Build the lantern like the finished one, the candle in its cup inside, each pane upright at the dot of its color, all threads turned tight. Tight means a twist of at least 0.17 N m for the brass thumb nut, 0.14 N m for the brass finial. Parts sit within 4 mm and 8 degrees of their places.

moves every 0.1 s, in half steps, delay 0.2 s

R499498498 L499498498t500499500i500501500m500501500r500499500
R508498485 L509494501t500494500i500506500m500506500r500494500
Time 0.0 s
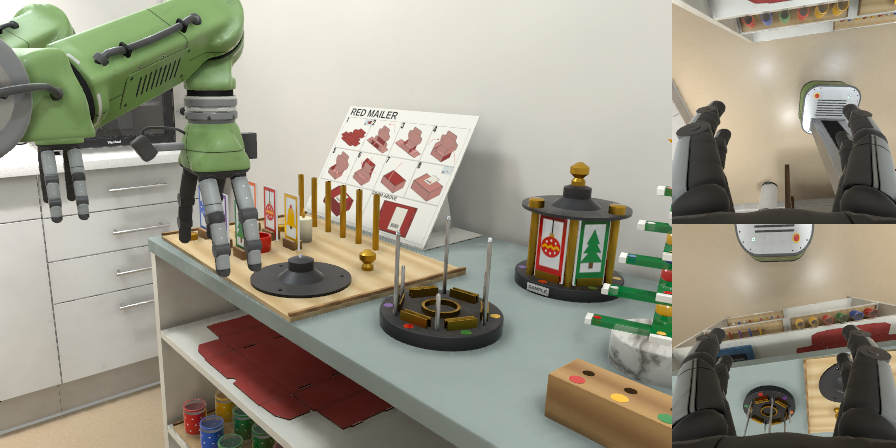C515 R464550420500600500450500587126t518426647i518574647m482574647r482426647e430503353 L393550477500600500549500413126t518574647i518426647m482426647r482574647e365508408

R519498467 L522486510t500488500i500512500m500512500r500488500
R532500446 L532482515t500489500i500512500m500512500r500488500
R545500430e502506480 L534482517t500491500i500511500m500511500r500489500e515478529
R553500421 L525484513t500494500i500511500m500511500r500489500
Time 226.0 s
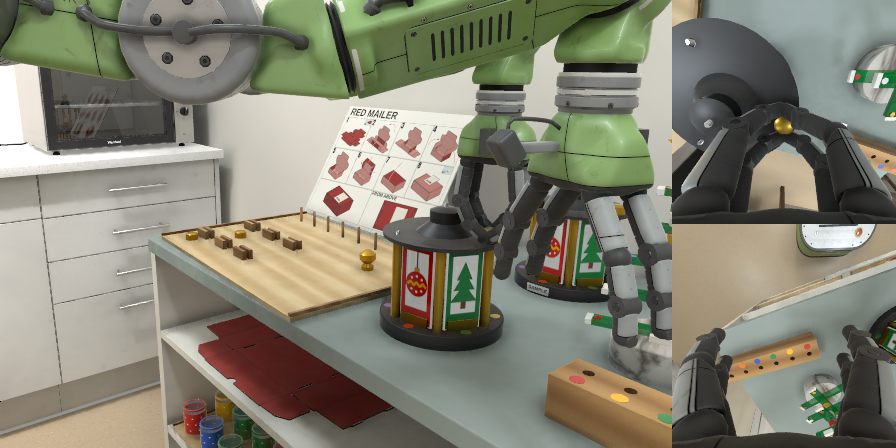C515 R550543365500600500466500594126t518426647i518574647m482574647r482426647e474492363 L551548434500600500584500446000t519501643i518495647m482496645r482505646e475494445

L496498501500488500500t499492496i500521487m500518490r500481489
L496498501500472500500t499504500i500505495m500503497r500496496
L496498501499442498500t499512503i500493499m500492501r500507500
L496498501499412498500t499512503i500491500m500491501r500508501
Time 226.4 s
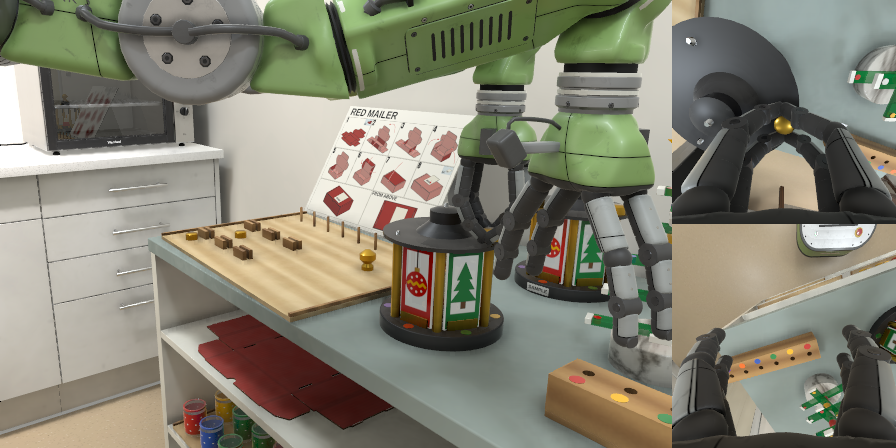C515 R550543365500600500466500594126t518426647i518574647m482574647r482426647e474492363 L551548433500600500585500447000t519501644i518495647m482496646r482505646e475493445

L496498501500398500500r500507501
L496498501500396500500t500504501
L498498501500396500500t500501500
L499498503500396500500
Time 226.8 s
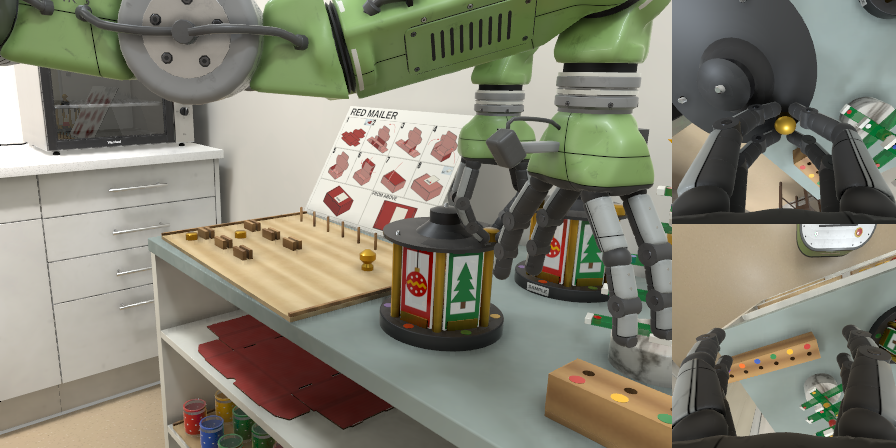C515 R550543365500600500466500594126t518426647i518574647m482574647r482426647e474492363 L551548434500600500600500504010t518513647i518488647m482488647r482512646e474492445

L497498503500394500500
L496498501500396500500
L496498501500396500500
L496498501500396500500
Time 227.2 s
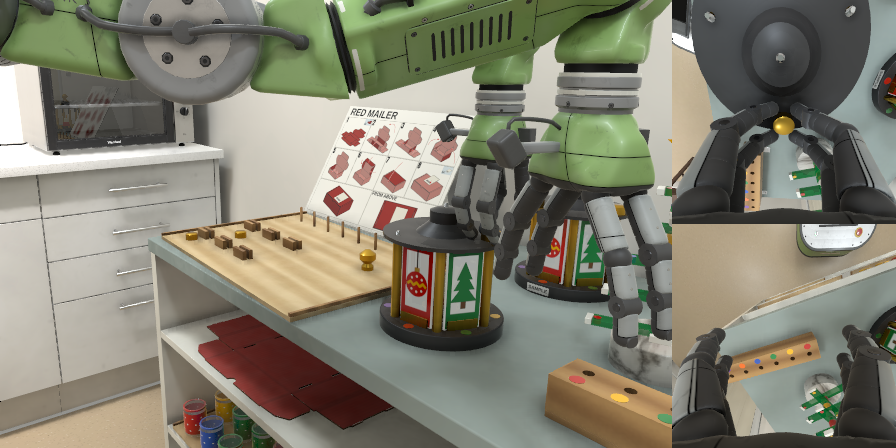C515 R550543365500600500466500594126t518426647i518574647m482574647r482426647e474492363 L551548434500600500567500574012t518514647i518486647m482486647r482514647e474490445

L496498501500396500500e504490501
L498498501500396500500
L498498501500396500500
L496498501500396500500
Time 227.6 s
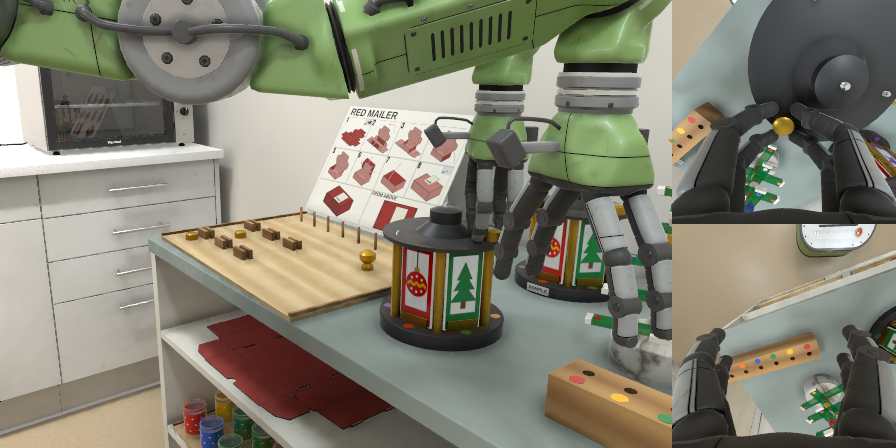C515 R550543365500600500466500594126t518426647i518574647m482574647r482426647e474492363 L551548434500600500495500600012t518514647i518486647m482486647r482514647e474487445

L496498501500396500500
L496498501500396500500
L497498503500396500500
L497498503499396498500e503492501
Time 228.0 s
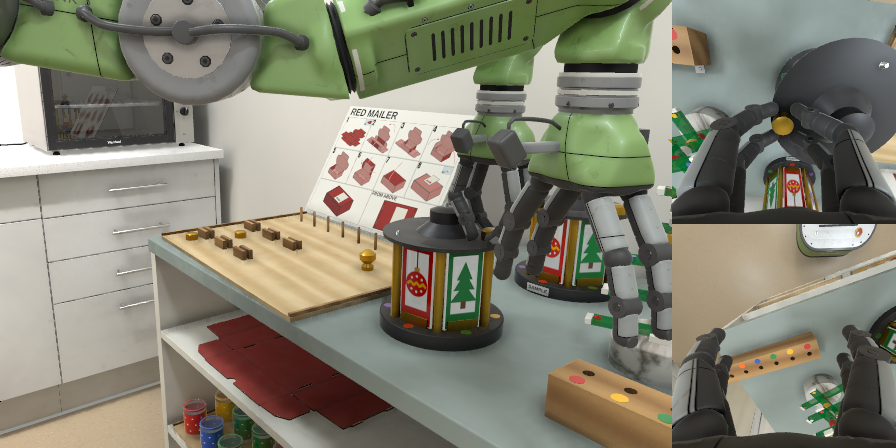C515 R550543365500600500466500594126t518426647i518574647m482574647r482426647e474492363 L551548433500600500426499567012t518514647i518486647m482486647r482514647e474483445

L498498501499396498500
L496498501500396500500
L496496501500396500500
L496498501500396500500
